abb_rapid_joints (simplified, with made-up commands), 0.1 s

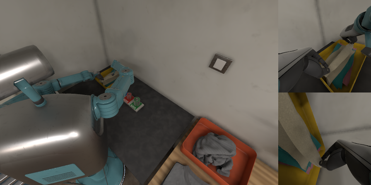R joints 80 30 -92 48 40 -31 14, 736 -353 73, 30 -50 -81, 90 43 7, 0, tips 15 39 124, 17 53 125, 6 44 67. L joints 78 -13 -94 45 38 -42 99, 613 -175 78, 7 -51 -86, -99 -14 -1, 0, tips 15 -39 123, 16 -54 124, 7 -45 63. Torso joints 305. Base. Camera -302 -305 903, 63 -15 -76, -22 -98 1
T_ROB_R: MoveAbsJ [80.0,30.3,-92.1,47.6,39.6,-31.4,13.6], v10, fine, tool0;
T_ROB_R: g_MoveTo 0.0;
T_ROB_R: Set_thumb [15.0,38.5,123.7];
T_ROB_R: Set_index [16.6,53.3,124.6];
T_ROB_R: Set_middle [6.2,43.8,66.6];
T_ROB_L: MoveAbsJ [77.8,-13.2,-94.0,44.9,38.2,-42.0,99.3], v10, fine, tool0;
T_ROB_L: g_MoveTo 0.0;
T_ROB_L: Set_thumb [15.0,-39.5,123.3];
T_ROB_L: Set_index [16.5,-53.9,124.3];
T_ROB_L: Set_middle [6.7,-45.0,62.7];
Set_torso [305.2];
Set_base [0.0,0.0,0.0];

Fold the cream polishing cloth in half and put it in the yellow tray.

T_ROB_R: MoveAbsJ [80.0,30.7,-92.1,48.0,40.4,-31.1,12.9], v20, fine, tool0;
T_ROB_R: Set_thumb [15.5,40.7,123.5];
T_ROB_R: Set_index [16.9,50.5,123.7];
T_ROB_R: Set_middle [5.9,43.7,66.0];
T_ROB_L: MoveAbsJ [77.7,-13.2,-94.0,45.2,38.0,-42.1,99.5], v20, fine, tool0;
T_ROB_L: Set_thumb [16.4,-47.3,120.5];
T_ROB_L: Set_index [17.9,-48.4,122.2];
T_ROB_L: Set_middle [6.7,-45.0,62.6];
